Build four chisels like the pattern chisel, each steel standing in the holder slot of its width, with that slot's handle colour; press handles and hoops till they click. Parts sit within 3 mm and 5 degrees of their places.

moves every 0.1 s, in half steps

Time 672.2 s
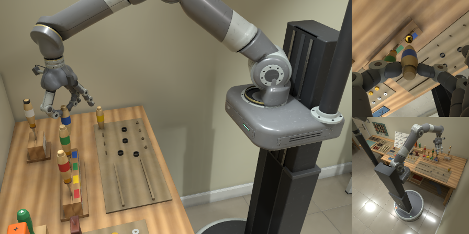C532 R409655493500600501548499588021t500475658i530595676m500520661r470599675e500548494

R493504503
R481508507
R479510509502502498500
R487508504
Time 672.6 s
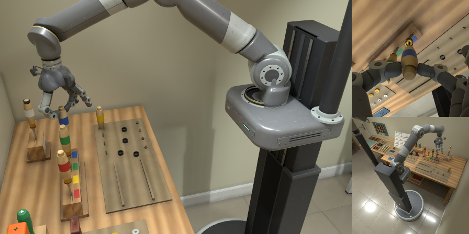C532 R406656494500600501548499587021t500475658i530595676m500520661r470599675e497552494

R498508500
R502508500
R500510500
R498512498
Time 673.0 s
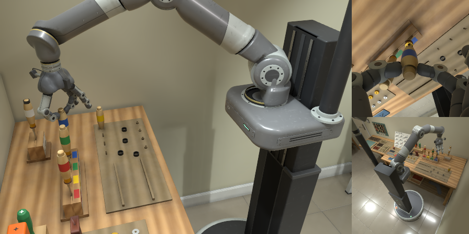C532 R405659494501600502549498587021t500475658i530595676m500520661r470599675e496553494

R499514496
R499514496
R501512496
R500510498
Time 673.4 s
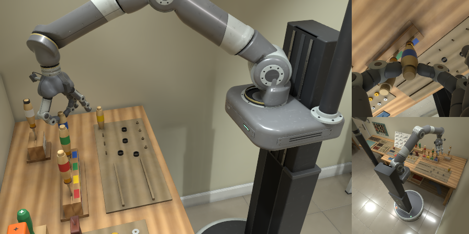C532 R405661493501600502549498587021t500475658i530595676m500520661r470599675e495554493

R500510498
R500514498
hold
hold
R500504502
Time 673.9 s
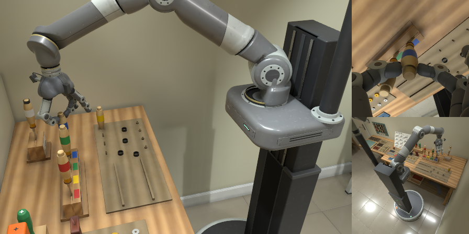C532 R405662493500600502549498587021t500475658i530595676m500520660r470599675e495555493

R499496504
R499496504
hold
R500502502
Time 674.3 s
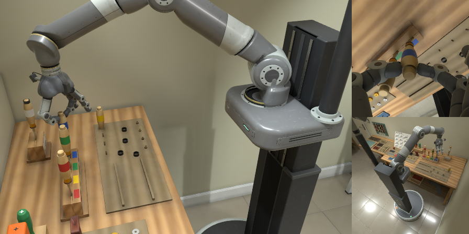C532 R405662494501600502549498587021t500475658i530595676m500520661r470599675e495555494

R500508502
R500512500
R502514500
hold
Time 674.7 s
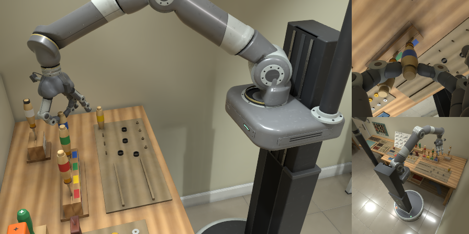C532 R405662494500600502549498587021t500475658i530595676m500520660r470599675e495555494

R500514500
hold
hold
R504504499
R506496499
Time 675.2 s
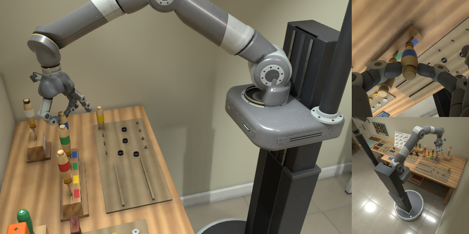C532 R405662494501600502549498587021t500475658i530595676m500520661r470599675e495555494

hold
hold
R500502500
R500508500
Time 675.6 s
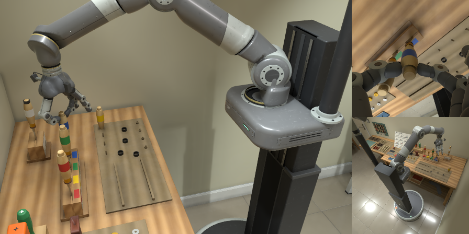C532 R405662494501600502549498587021t500475658i530595676m500520661r470599675e496554494

R500512500
R500514500
R500514500
hold
hold
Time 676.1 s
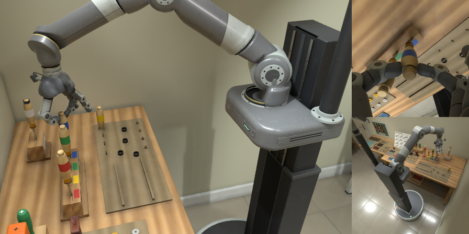C532 R405662494500600502549498587021t500475658i530595676m500520660r470599675e495554494

R505504497
R505496495
R503496496
hold
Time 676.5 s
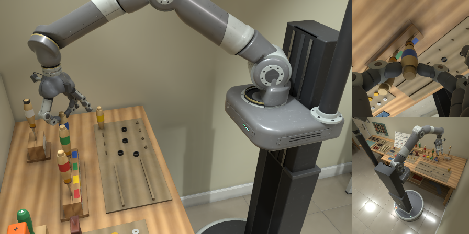C532 R405662494501600502549498587021t500475658i530595676m500520661r470599675e496554493

R500502500
R498508500
R500512498
R502514498
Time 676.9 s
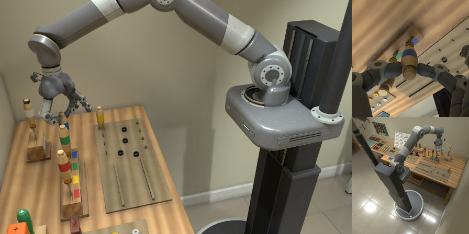C532 R405662494500600502549498587021t500475658i530595676m500520660r470599675e496554493

hold
R500516498
hold
hold
R497504504
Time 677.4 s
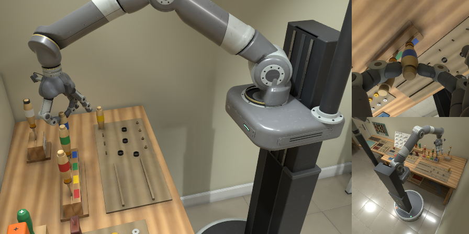C532 R405662494500600502549498587021t500475658i530595676m500520660r470599675e496554493

R493496507
R493496507
hold
R502502500
